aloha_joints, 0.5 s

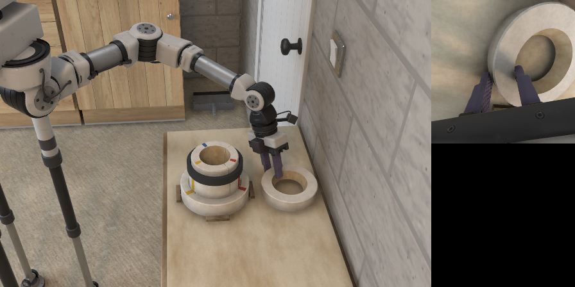R joints -71 89 101 88 84 61 -71, 797 215 44, 27 -19 -94, 78 -53 33, 34. Torso joints 656. Base. Camera 955 -824 971, -23 75 -62, 96 30 0
[-1.241, 1.557, 1.765, 1.544, 1.467, 1.057, -1.236, 0.31, 0.656, 0.000, 0.000, 0.000]

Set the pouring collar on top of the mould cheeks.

[-1.251, 1.607, 1.722, 1.563, 1.424, 1.100, -1.244, 0.00, 0.656, 0.000, 0.000, 0.000]
